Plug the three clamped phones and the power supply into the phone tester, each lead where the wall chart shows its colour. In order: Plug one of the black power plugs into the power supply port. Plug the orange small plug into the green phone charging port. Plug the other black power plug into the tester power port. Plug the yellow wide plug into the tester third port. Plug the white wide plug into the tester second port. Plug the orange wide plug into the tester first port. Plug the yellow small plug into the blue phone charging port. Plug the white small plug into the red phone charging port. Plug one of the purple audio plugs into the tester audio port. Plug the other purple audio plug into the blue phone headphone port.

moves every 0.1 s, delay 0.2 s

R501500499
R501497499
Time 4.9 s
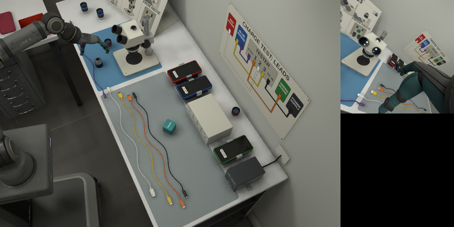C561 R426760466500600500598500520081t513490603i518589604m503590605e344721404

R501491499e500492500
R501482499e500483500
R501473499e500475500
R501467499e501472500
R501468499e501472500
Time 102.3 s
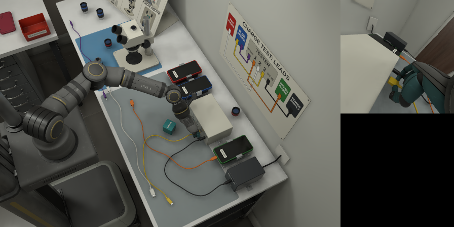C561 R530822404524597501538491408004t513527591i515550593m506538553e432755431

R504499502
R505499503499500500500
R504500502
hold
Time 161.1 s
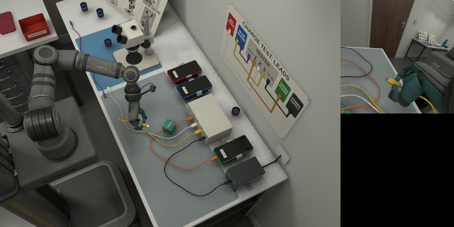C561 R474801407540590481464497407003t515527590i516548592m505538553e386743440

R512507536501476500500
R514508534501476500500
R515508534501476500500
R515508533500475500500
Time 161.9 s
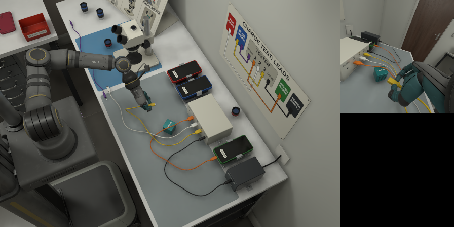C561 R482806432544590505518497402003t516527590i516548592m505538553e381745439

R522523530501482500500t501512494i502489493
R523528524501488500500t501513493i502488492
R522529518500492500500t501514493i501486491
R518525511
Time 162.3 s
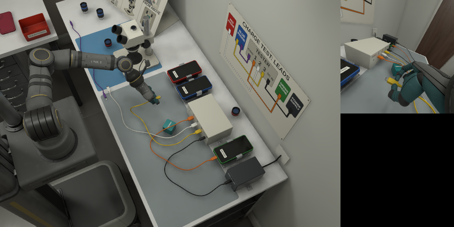C561 R489813442541590514539497408003t516528590i518548592m505538553e385747440

R513519506t502515492
R509513503
R506509502501500500500t501511495i502490494
Rt500506497i501494497
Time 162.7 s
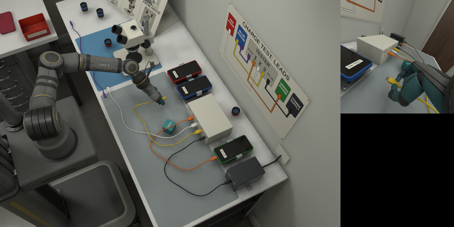C561 R494820445541590515542496409003t516527590i515548592m505538553e391752440

hold
hold
R501500499
hold
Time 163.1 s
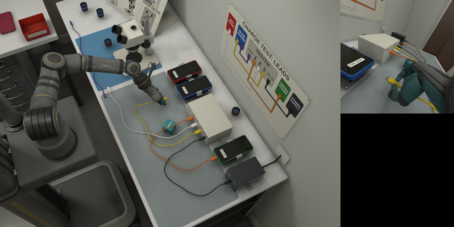C561 R494821446541590516542497409003t516527590i515548592m505538553e392752440

hold
hold
hold
hold
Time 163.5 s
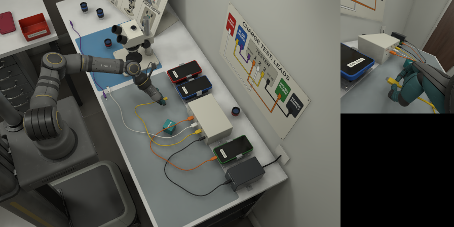C561 R494821446541590516542497409003t516527590i515548592m505538553e392753440

R505500502500499501500
R509500505
R517500510499497502500e517503501
R522501514499496503500e525505501
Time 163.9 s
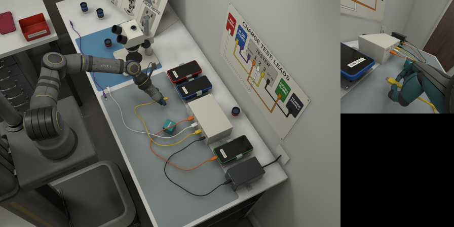C561 R496821446540590516542497409003t516527590i515548592m505538553e393752441

R524501514499496504500e528505500
R522500513
R516500509t500508496i502492495
R511500506t499506497i501494496
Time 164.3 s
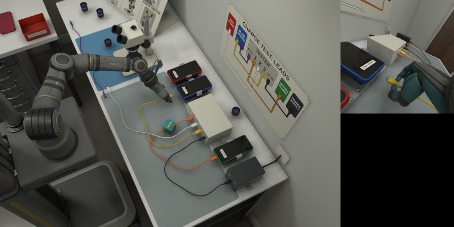C561 R502822451536592516546498411003t516527590i515548592m505538553e402754440

R507500503
hold
R503499500
R503499500
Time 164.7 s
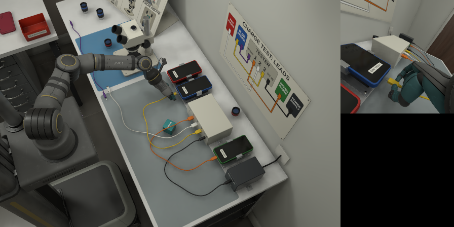C561 R505822453536592516546498411003t515527590i515548592m505538553e405755440

R503499500
R503500500
R503500500
R503500501
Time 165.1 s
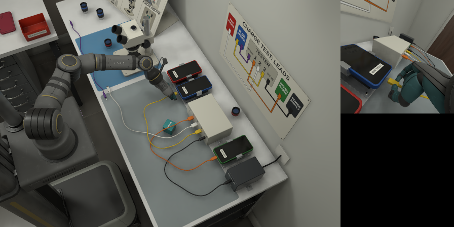C561 R506822453536592516546498411003t515527590i515548592m505538553e406755440

hold
hold
R501499500t501507497i501493496
Rt501509496i502491495
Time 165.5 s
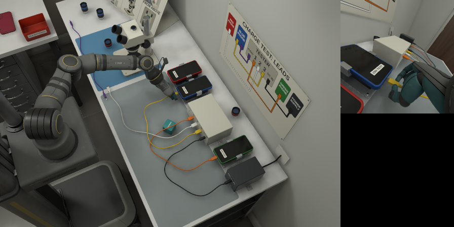C561 R507822453536592516546498411003t515527590i515548592m505538553e407755440

Rt501510495i502490494
Rt502512495i503489493
Rt502516492i503485490
Rt504524485i506479483m500500501
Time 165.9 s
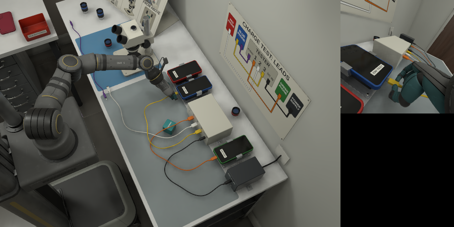C561 R507822453536592516546498411003t514527590i515548592m505538553e406755440

Rt505527480i507475478
R501500500500501500500t505528479i507474476
R502500501m500500499
Rt505528478
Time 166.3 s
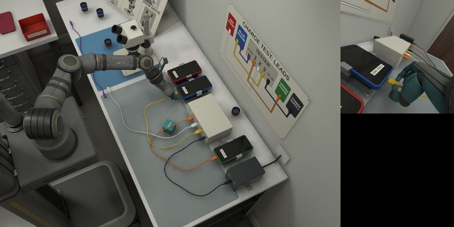C561 R506822453536592516546498411003t514528590i515548592m505538553e406755440

R503500500500501500500i507473475
R504500500
R505500500
R504499501
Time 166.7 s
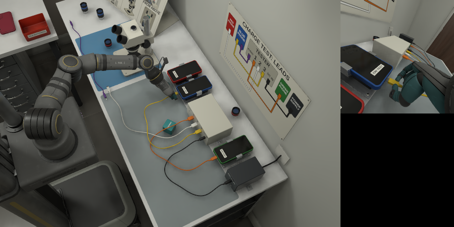C561 R507822453537592516545498411002t514529590i515549593m505538552e407755440

R504498502500501500500
R504499502
R505500502
hold
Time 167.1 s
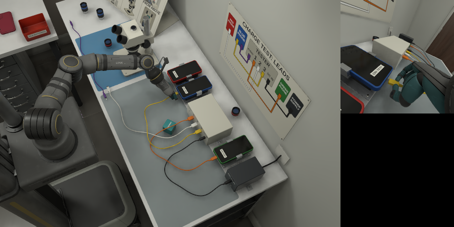C561 R507821453537592515544498410002t513529590i515549593m505538552e408755440

R504500502
Rt508526479i508472473
hold
hold
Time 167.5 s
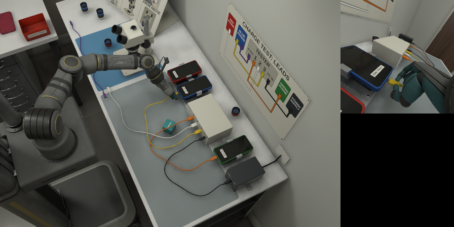C561 R507821453537592515544498410002t512529590i515549593m505538552e408756440

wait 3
R502501501
R500501500500498500500
R498501499
R497500498500497501500
R497500497
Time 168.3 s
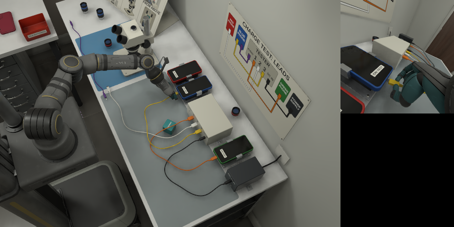C561 R507822453537592516545497411002t513529590i515549593m505538552e407755440

Rt506524483i507475477
Rt504521486i506477481m500501498
Rt503518490i505481486
Rt502514492i504485489m500500499
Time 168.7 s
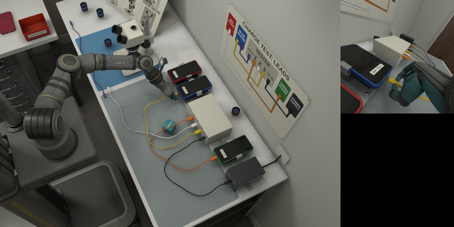C561 R506822453536592517546498411002t516528591i515548593m505538552e406754440

Rm500500501
hold
hold
hold
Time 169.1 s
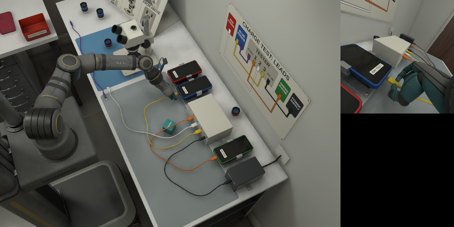C561 R506822453536592516546498411003t517527591i515548592m505539552e406754440

hold
R500500499500498501500
R500500499499497502500
R500500500499497502500
hold
R501499500
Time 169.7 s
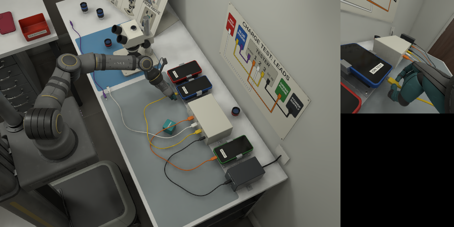C561 R506822453534593517549498413003t517527591i515548592m505539552e406754440

R502499500
R503499500
Rt500515492i503486490m500499501
R503499500
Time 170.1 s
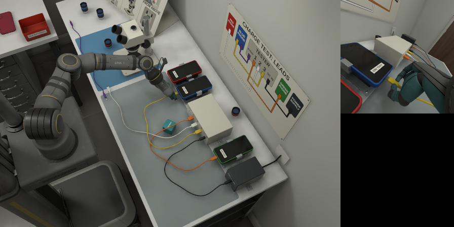C561 R506822453533593517549498413003t517527591i515548592m505539552e406754440

R503499500500501500500t501518490i504483488
R503499501t501521487i504481485
R503500502t502524485i505479483
Rt503526482i506477480
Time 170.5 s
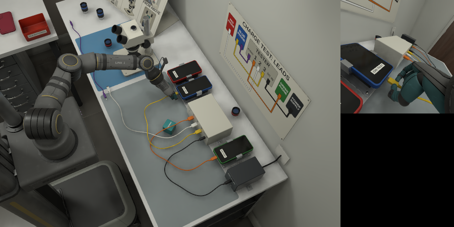C561 R506822453533593516548498413003t516527591i515548592m505538553e407754440

R504501501501501500500t504528479i507475477
Rt503529478i507474475
R505500500
R505499501500501500500
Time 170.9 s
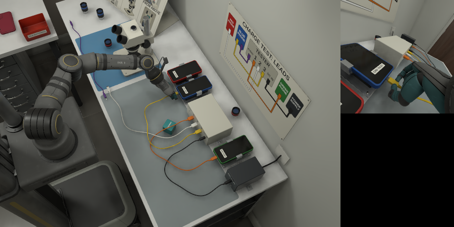C561 R507822453534593516548498412002t516528591i515548592m505538553e408754440

R505498502
R505499503
R504500503
R504501503
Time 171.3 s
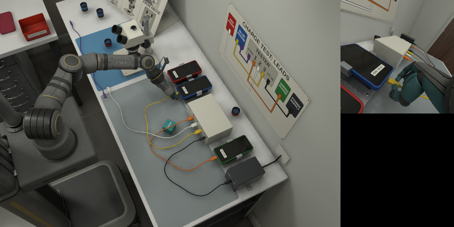C561 R507821453534593516547498412002t514529591i515549593m505538553e408754440

hold
hold
Rt507527478i507473473
hold
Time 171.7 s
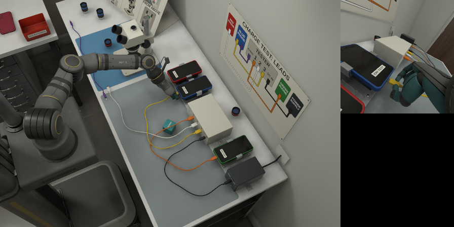C561 R508822453534593516546498411002t513529591i515549593m505538553e409754440

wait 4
R502501505500500500500
R502503507500501500500
R503503507
R504503506
R505501505
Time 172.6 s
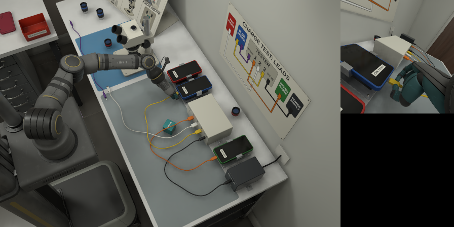C561 R507822454534593515546498411002t513530590i515550593m505538553e410755439

R506499504
R506498505
hold
R506498505
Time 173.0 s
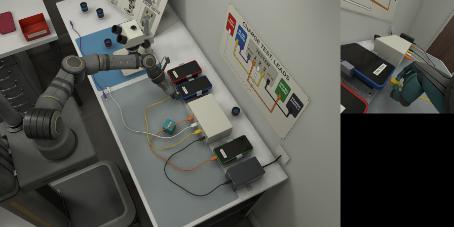C561 R508822454534593515545498411001t513530590i515550593m505538553e410756439

R506499505
R506499507
R504500507
hold
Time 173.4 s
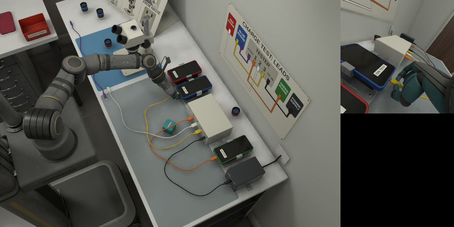C561 R508822454534593515545498411001t512531590i515550593m505538553e411756439

R503500505
hold
hold
hold
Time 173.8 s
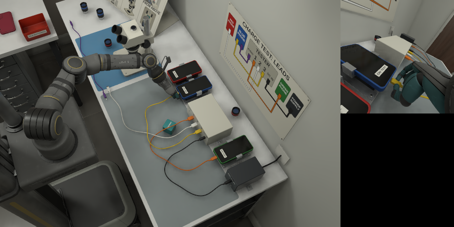C561 R509822455534593515545498411001t512531590i515551593m505538553e411756439

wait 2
R504499505
hold
R504498505
R504498504
R504499503
hold
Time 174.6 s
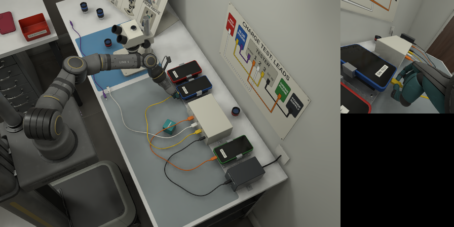C561 R509822455534593515545498411001t512531590i515551593m505538553e412756439

R505501503
hold
R505502504
R504502504
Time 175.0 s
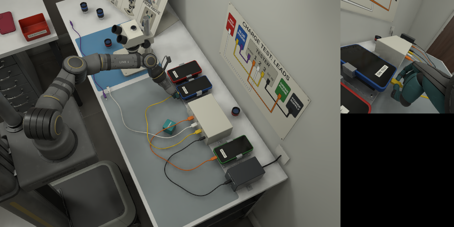C561 R509822455534593515545498411001t512531590i515551593m505538553e412756439

R504502505
R504501506
R504500506
R504499506
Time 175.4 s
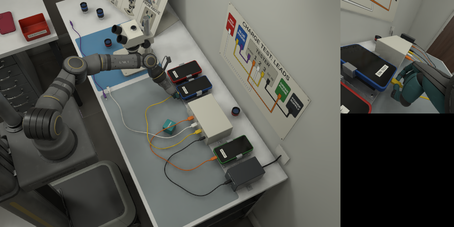C561 R509822455534593515545498411001t512531590i515551593m505538553e412756439

R504498505
R504497505
R505497504
R505497503
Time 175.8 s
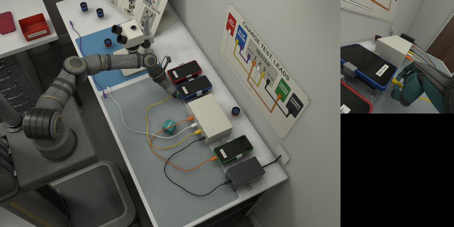C561 R509822455534593515545498411001t512531590i515551593m505538553e412756439

R505499503
R504501503
hold
hold
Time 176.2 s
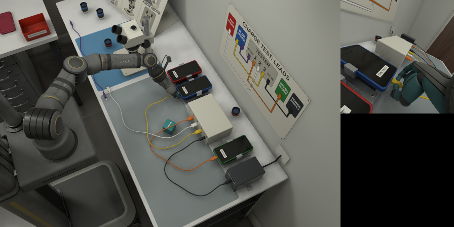C561 R509822455534593515545498411001t513531590i515551593m505538553e412756439

hold
hold
Rt506524481i507472476
hold
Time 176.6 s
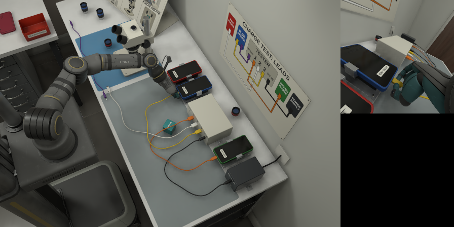C561 R509822455534593515545498411000t513532589i515550592m505538553e412756439

hold
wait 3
R502499502t503514491i504483490
R502499501t501500500i500499500
Rt500499500i500501500
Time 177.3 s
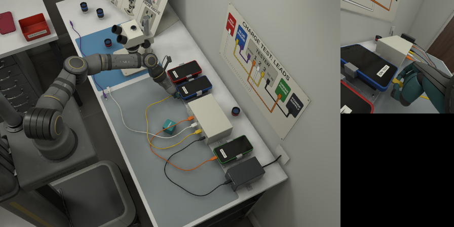C561 R509822455534593515545498411000t513531589i515550592m505538553e412756439

R501500501t500499500i500501500
Rt500498500i500501500
R500499499t500497500i500502500
R499495499t500496500i500503499
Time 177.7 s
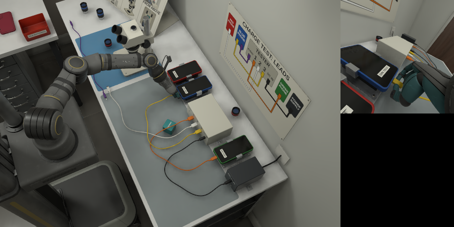C561 R510822456534593515546498411003t512529589i515553593m505538553e412756439

R497489498t500498500
R493480495t501498500i500500499m500499502
R487472492m500499505
R477464488500499500500t501499501i500498500e465476506
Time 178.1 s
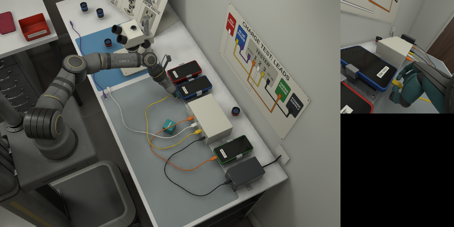C561 R509819455534593515546498411008t513526589i515555592m505537553e410754439

R467461487500496500500t501500501m500500505e453472505
R463468491500490500500t501500501m500500505
R463479497500483500500
R467491503500479499500
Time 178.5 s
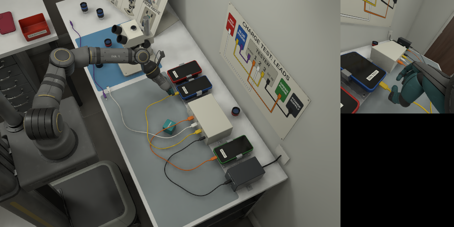C561 R499808452534593517550498413007t514525590i515554592m505537560e397745441

R471498506500477499500m500500501
R474501508501476499500
R475502509501476499500
R475502509501476499500
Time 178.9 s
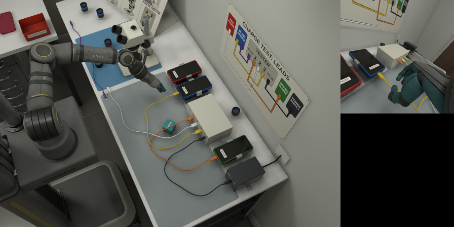C561 R489806454529592526570498428007t514525591i515554592m505536562e385736439

R474502509500476499500
R475503509500476500500
R475503509501476500500
R476503509501476500500
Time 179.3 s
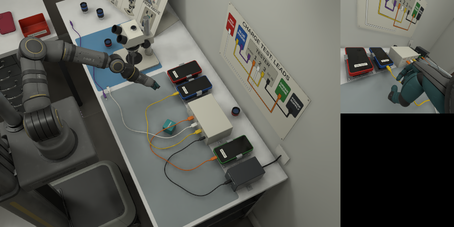C561 R480807458522592533587497450007t514525591i515554592m505536562e381725436

R477501509501477500500
R479501509501479500500
R481500509501482500500
R485500507501485500500
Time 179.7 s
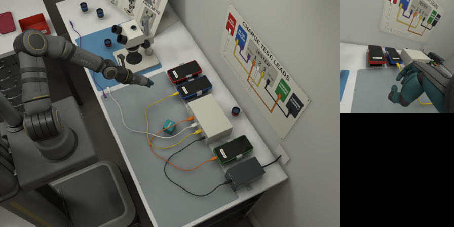C561 R472808461513591538597497474007t514525591i515554592m505536562e390709430

R488500506501488500500
R492500504501491500500
R494500503501494500500
R497500501501496500500
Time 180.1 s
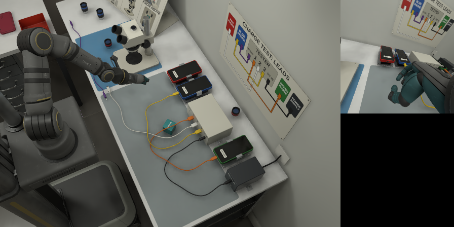C561 R467808464507591541599497489007t514525591i515554592m505536562e396704427

hold
hold
hold
hold
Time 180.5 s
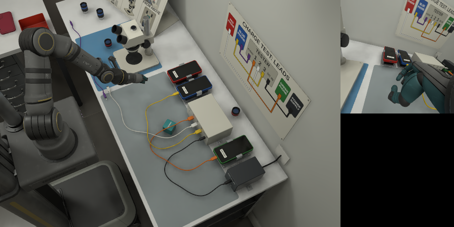C561 R466808464506591542600497493007t514525591i515554592m505536562e398703426

B496500500
B483500500
B467500500
B456500500
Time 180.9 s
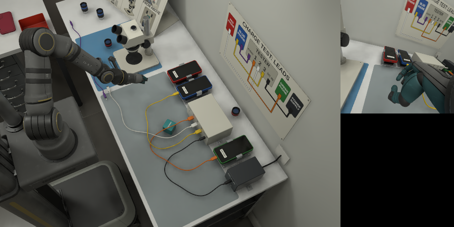C561 R465809464506591541600497493007t514525591i515554592m505536562e395703425

B453500500
B459500500
B473500500
hold
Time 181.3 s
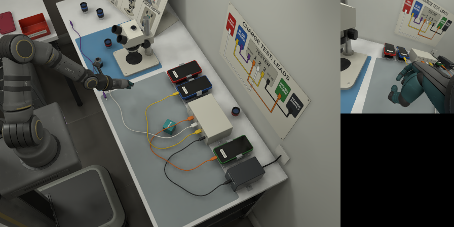C561 R447808455506591542600497493007t514525591i515554592m505536562e379703417

hold
hold
hold
hold
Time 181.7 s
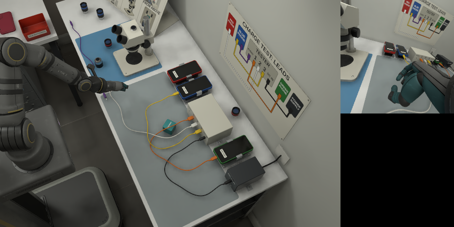C561 R446808454506591541600497492007t514525591i515554592m505536562e377703416

hold
hold
R499500500500498500500t500497500i500503500
R496500501500496500500
R492500503501492500500
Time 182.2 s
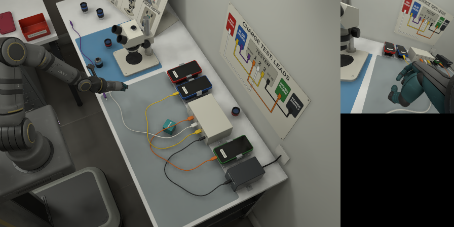C561 R445808454506591542600497493007t514525591i515554592m505536562e377702416

R488501505501488500500
R484501507501483500500
R480502509501480501500
R478503510501478501500
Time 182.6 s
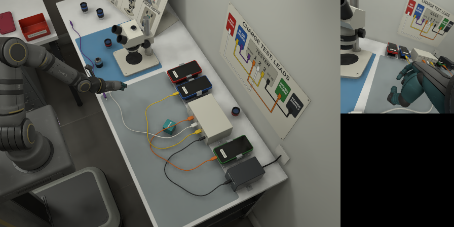C561 R442808456502591542600497502011t514523591i515556592m505536562e380701414

R478507510501479501500
R481516508501482501500
R486525506501486501500
R491527503
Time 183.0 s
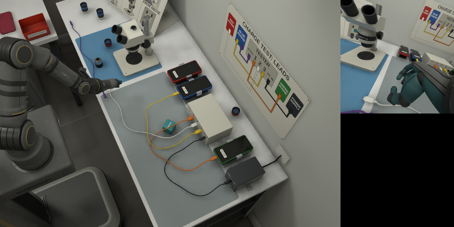C561 R435810459492590542597497525011t514523591i515556592m505536562e386700412

R496524501
R499517500501498500500
R500511499
R501506499
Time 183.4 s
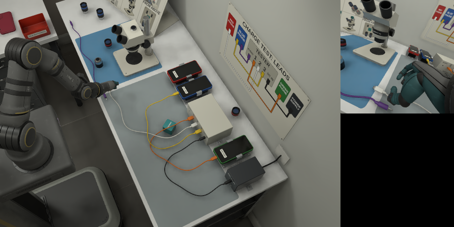C561 R432818460487590542594497534011t514523591i515556592m505536562e390706417

hold
hold
hold
hold
